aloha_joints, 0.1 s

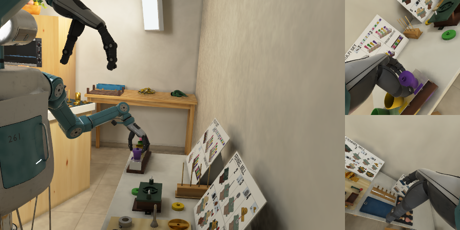R joints 121 32 -60 90 82 -115 54, 438 -177 611, 0 0 -100, 100 0 0, 96, tips 15 -12 123, 21 106 124, 4 106 125. L joints -9 41 60 78 60 -84 -53, 258 675 117, -1 2 -100, -100 1 1, 48, tips 16 -14 124, 22 -78 125, 3 -77 125. Torso joints 430. Base. Camera 804 -838 662, -23 95 -21, 96 25 7
[-0.156, 0.708, 1.047, 1.355, 1.047, -1.457, -0.922, 0.50, 0.016, -0.014, 0.124, 0.022, -0.078, 0.125, 0.003, -0.077, 0.125, 2.119, 0.566, -1.049, 1.574, 1.438, -2.011, 0.945, 1.00, 0.015, -0.012, 0.123, 0.021, 0.106, 0.124, 0.004, 0.106, 0.125, 0.430, 0.000, 0.000, 0.000]

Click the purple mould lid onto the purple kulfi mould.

[-0.156, 0.708, 1.046, 1.354, 1.046, -1.457, -0.922, 0.57, 0.016, -0.010, 0.124, 0.022, -0.083, 0.125, 0.003, -0.082, 0.125, 2.119, 0.566, -1.050, 1.574, 1.438, -2.011, 0.946, 1.00, 0.015, -0.012, 0.123, 0.021, 0.106, 0.124, 0.004, 0.106, 0.125, 0.430, 0.000, 0.000, 0.000]
